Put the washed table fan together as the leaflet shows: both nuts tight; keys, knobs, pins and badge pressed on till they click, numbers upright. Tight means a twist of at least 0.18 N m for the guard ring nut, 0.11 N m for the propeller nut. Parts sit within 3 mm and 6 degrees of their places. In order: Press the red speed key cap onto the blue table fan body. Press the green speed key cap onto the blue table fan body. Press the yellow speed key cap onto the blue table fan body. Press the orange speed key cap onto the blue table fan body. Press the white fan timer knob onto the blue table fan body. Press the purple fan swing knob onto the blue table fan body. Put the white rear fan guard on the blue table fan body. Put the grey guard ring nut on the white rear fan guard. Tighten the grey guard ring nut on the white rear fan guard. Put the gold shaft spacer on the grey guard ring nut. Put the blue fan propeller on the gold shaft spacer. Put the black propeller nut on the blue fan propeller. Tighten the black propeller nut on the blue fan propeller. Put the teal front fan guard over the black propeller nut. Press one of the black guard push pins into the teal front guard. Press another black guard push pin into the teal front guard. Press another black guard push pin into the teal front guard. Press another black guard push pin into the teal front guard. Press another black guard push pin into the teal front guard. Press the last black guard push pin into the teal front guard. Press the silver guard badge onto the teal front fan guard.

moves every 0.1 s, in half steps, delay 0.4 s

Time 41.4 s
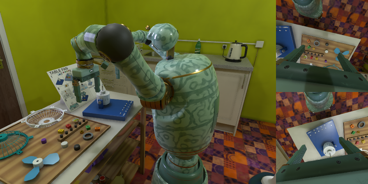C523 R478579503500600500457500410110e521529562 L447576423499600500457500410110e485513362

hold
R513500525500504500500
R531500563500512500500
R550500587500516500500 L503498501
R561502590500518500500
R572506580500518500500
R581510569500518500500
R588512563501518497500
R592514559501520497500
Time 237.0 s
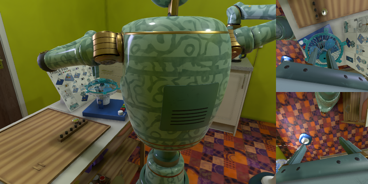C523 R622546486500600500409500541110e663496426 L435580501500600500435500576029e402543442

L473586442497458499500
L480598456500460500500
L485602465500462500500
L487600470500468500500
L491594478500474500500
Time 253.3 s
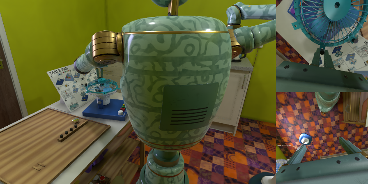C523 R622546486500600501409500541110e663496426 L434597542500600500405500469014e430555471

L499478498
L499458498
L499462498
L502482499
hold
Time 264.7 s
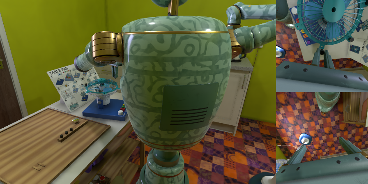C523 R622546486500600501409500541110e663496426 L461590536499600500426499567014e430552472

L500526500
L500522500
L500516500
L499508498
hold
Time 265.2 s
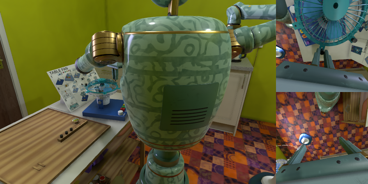C523 R622546486500600501409500541110e664496426 L461595536500600500426500567014e431554472

hold
L500510500
L500518500
L500522500
L499524498
L500522500
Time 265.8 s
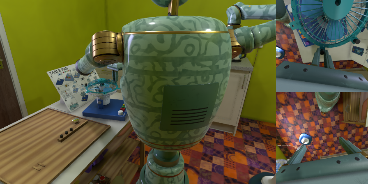C523 R622546486500600501409500541110e664496426 L461598536500600500426499567014e432556471

hold
hold
hold
L500506500
L499498498
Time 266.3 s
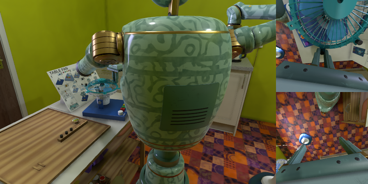C523 R622546485500600501409500541110e664496426 L461600536500600501426499567014e432557471

L500496500
hold
hold
hold
hold
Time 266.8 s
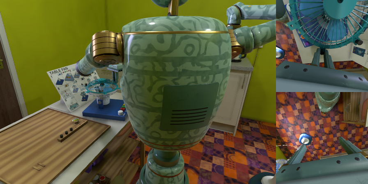C523 R622546486500600500409500541110e664496426 L461600536500600500426500567014e432557471

L500498500
hold
hold
L500498500500500500512
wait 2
L499500498
L499488498
L499468498
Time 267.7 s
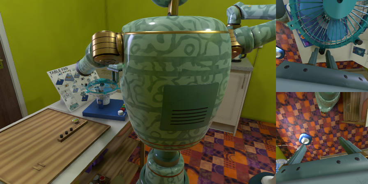C523 R622546486500600501409500541110e663496426 L461600536500600500426500567026e432557471

L494444492500500500503
L486424476
L472422453e447458479
L459438431e432464458
L451452415e422466438
L447458408e425466430
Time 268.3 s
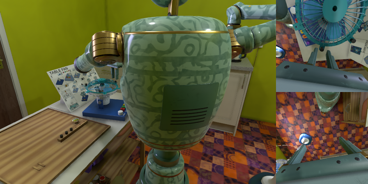C523 R622546486500600500409500541110e664496426 L460591535500600500426499567029e430553471

L446468406e433474424
L445486404
L445508404
L446530406
L450546413
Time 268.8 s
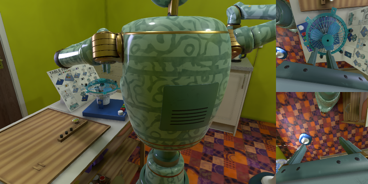C523 R622546486500600500409500541110e663496426 L447576513500600502426499567029e409542455

L452558417497500499500
L455566420
L455566420
L456564421
L454564422
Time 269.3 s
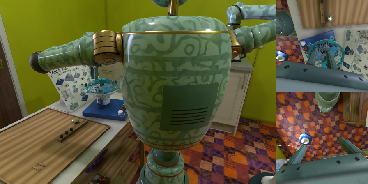C523 R622546486500600500409500541110e664496426 L434584490500600501426499567029e397542428

L454564422
L456566421
L457564423
L457564423501498497500
L461566430
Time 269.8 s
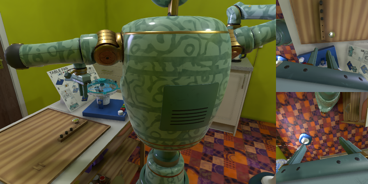C523 R622546486500600501409500541110e664496426 L423600471499600500426500567029e394531409

L470568444
L479560463
L492542484
L498522496
hold
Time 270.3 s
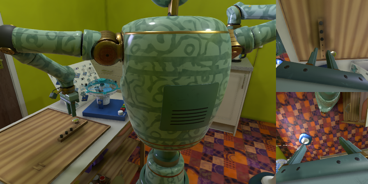C523 R622546485500600501409500541110e664496426 L411620450500600500426500567029e395516400

hold
hold
L500524500500500500496
L501546502
L501550502
L500540500
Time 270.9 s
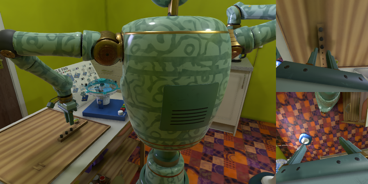C523 R622546486500600501409500541110e664496426 L409626448500600500426500567029e394519401

L500522500
hold
hold
L500500500500500500475
hold
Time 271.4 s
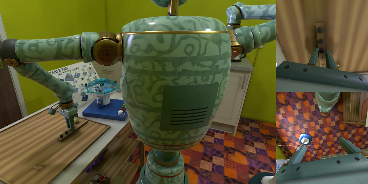C523 R621546486500600501409500541110e664496426 L409636448501600500426500567025e394528403

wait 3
L499498498
hold
hold
L500500500
hold
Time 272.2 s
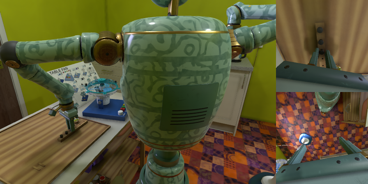C523 R622546486500600501409500541110e664496426 L409637448500600500426500567014e394528403

hold
L500476500
L503450501
L513428507500506500500
L529416517500512500500
L554426531500520500500
L574442541500526500500
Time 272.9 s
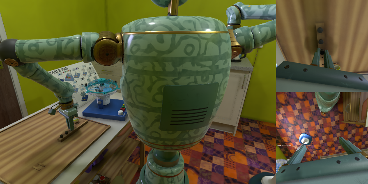C523 R621546486500600501409500541110e664496426 L409633448500600500426500567014e394526402

L584452547500530500500
L585452549500530500500
L588452550500530500500
L589450552500532500500
L587450553500532500500e515598575
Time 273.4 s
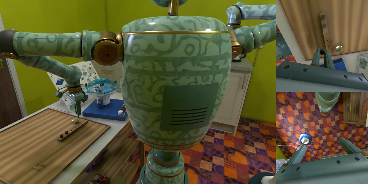C523 R622546486500600501409500541110e663496426 L424614457500600501440499580014e394522402

L586452551500532500500e521584592
L585452549500532500500
L585452549500530500500
L586452551500530500500
L584452552500532500500
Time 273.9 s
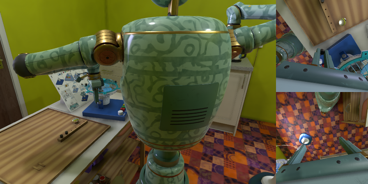C523 R621546486500600501409500541110e663496426 L445602469500600500462500592014e395541413

L572456564500534500500
L555462578500534500500
L527474594500534500500e547504568
L499488601502532499500e543516546
L487510589502526499500
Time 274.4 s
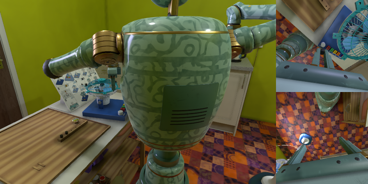C523 R622546486500600501409500541110e663496426 L467590482500600500490500599014e405551444

L484528571502520499500
L490532538
L496526513
L496514500503500501500
hold
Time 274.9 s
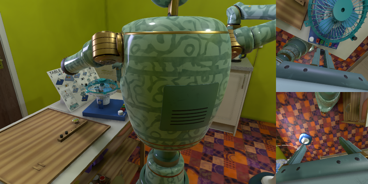C523 R622546486500600501409500541110e663496426 L471587506500600499518501598014e418552461

hold
hold
L500510500
L502520499
L502526499
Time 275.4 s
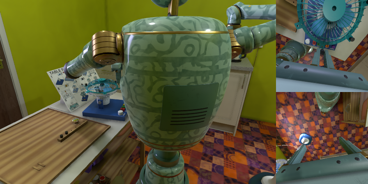C523 R622546486500600501409500541110e663496426 L470591509500600500521500598014e421557461

L500526500e510528488
L500522500502500499500
L499516498
hold
L500504500
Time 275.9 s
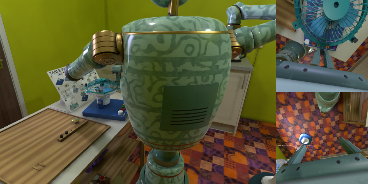C523 R622546486500600501409500541110e663496426 L470596509500600500521501598014e422562460

hold
hold
L500510500
L500516500
L500520500
L500522500
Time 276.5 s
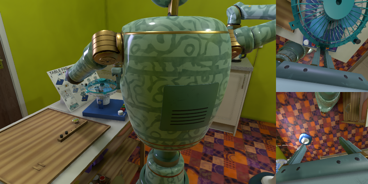C523 R622546486500600501409500541110e663496426 L470598509500600500521500598014e423564458

L500520500
hold
hold
L500506500
L500498500
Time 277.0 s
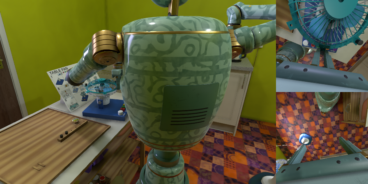C523 R622546485500600501409500541110e663496426 L470600509500600501521499598014e423565458

L500496500
hold
hold
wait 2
L501498502
hold
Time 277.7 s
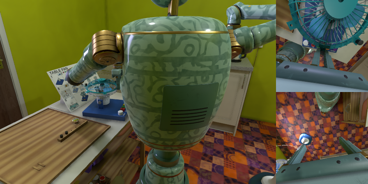C523 R622546486500600501409500541110e663496426 L470600509500600500521500598014e423565458

hold
hold
L500498500500500500512
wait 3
L500488500
L500468500
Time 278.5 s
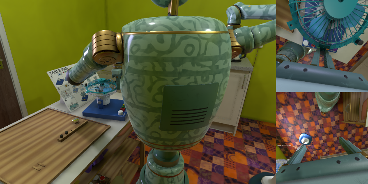C523 R622546486500600501409500541110e663496426 L470600509500600500521500598026e423565458

L494444492500504500503
L481426480500508500500
L465426462500516500500
L445442440498524501500
L431468425497530499500
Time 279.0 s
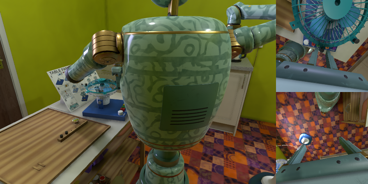C523 R622546486500600501409500541110e663496426 L470595509500600500521500598026e422562459

L427494420499534498500
L427518420500534500500
L428536422498532501500
L431546425498532501500
L433548424498532501500
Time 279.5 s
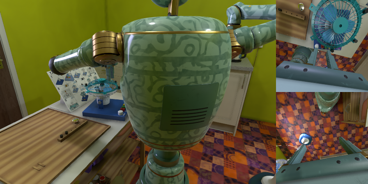C523 R622546486500600500409500541110e663496426 L457581496500600501540499592029e409549451

L433548424498530501500e471448380
L435546428500528500500e471392394
L439544432500530500500e478330428
L443542435500532500500e494312465
L442542437500530500500e510346488
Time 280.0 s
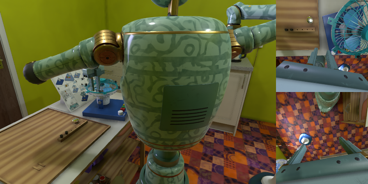C523 R621546486500600501409499541110e663496426 L439592476500600500565500576029e398549421

L438546435502528499500e516396487
L438552430501530497500
L438558430501530497500
L441564436500530500500
L454568449500524500500
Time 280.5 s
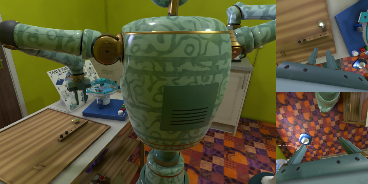C523 R622546486500600501409500541110e663496426 L422604458499600500583501556029e394512404

L468566462500518500500
L483550479
L495530494
hold
hold
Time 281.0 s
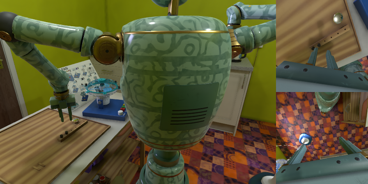C523 R622546486500600501409500541110e664496426 L407622441501600500595500532029e395508402

hold
L500500500
L500506500500500500496
L499526498
L499546498
L502548499
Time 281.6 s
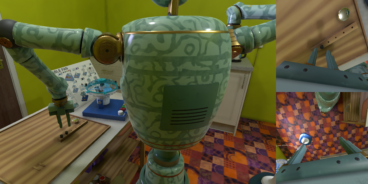C523 R622546486500600501409500541110e664496426 L406626440500600500595500531029e395511402

L500538500
L500520500
hold
hold
L502500499500500500475
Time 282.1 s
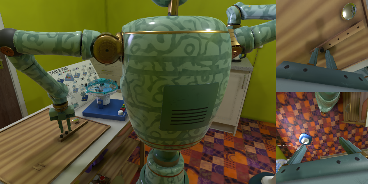C523 R621546486500600501409500541110e664496426 L406635440501600499595500531025e394521402

hold
hold
hold
hold
hold
